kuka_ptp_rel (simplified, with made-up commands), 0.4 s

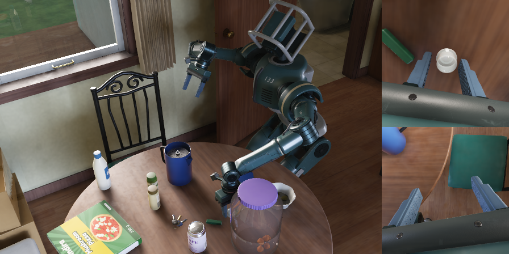R joints 88 45 -58 127 -101 99 56, 424 -128 245, 50 19 -84, 36 -93 1, 80. L joints -57 123 30 84 -67 63 -67, 476 445 26, -1 1 -100, -98 -17 0, 44. Torso joints 259. Base. Camera 956 1509 1317, -24 -76 -60, -94 34 -5

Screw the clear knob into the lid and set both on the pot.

L: PTP_REL {A1 -0.06, A2 0.00, A3 0.01, A4 -0.08, A5 0.08, A6 -0.01, A7 -0.10}
L: GRIP(0.0)
